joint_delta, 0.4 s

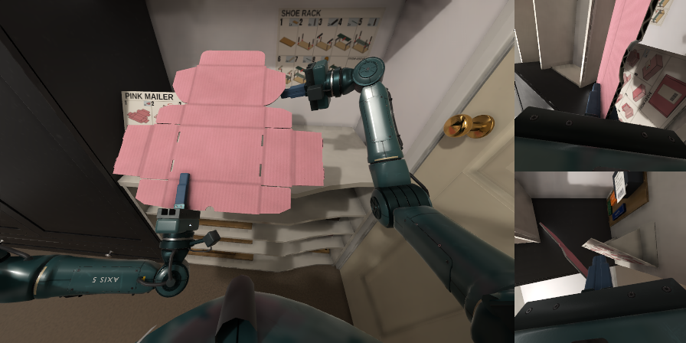R joints 62 18 -10 76 74 -78 44, 649 -134 1047, 50 81 -30, 1 -36 -93, 0. L joints 57 46 -107 123 -78 -94 21, 434 141 918, 82 -8 57, 56 -9 -82, 3. Torso joints 260. Base. Head -5 40. Camera 114 -7 1198, 76 -6 -64, -8 -100 0

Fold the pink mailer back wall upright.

R499458481487489527505500 L494513500524539518488497 B500500500
